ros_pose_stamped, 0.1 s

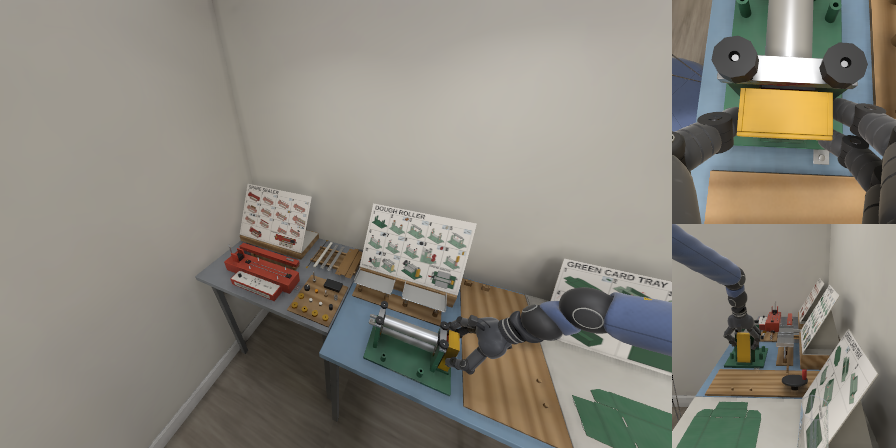R 620 -146 111, -1 52 -85, 100 1 -1, 69, tips 0 -45 176, 15 49 178, -15 44 178. Base. Camera 137 29 830, 75 35 -56, 42 -91 -1
pose: {position: {x: 0.6200, y: -0.1460, z: 0.1114}, orientation: {x: -0.678, y: -0.683, z: -0.189, w: 0.195}}
gripper: {position: 0.0693}
thumb: {thumb_x: 0.0000, thumb_y: -0.0453, thumb_z: 0.1763}
index: {index_x: 0.0152, index_y: 0.0493, index_z: 0.1782}
middle: {middle_x: -0.0152, middle_y: 0.0437, middle_z: 0.1781}
base: {forward: 0.0000, left: 0.0000, turn_left: 0.000}

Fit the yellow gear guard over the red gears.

pose: {position: {x: 0.6203, y: -0.1553, z: 0.1277}, orientation: {x: -0.677, y: -0.684, z: -0.189, w: 0.195}}
gripper: {position: 0.0683}
thumb: {thumb_x: 0.0000, thumb_y: -0.0461, thumb_z: 0.1763}
index: {index_x: 0.0152, index_y: 0.0457, index_z: 0.1782}
middle: {middle_x: -0.0152, middle_y: 0.0434, middle_z: 0.1781}
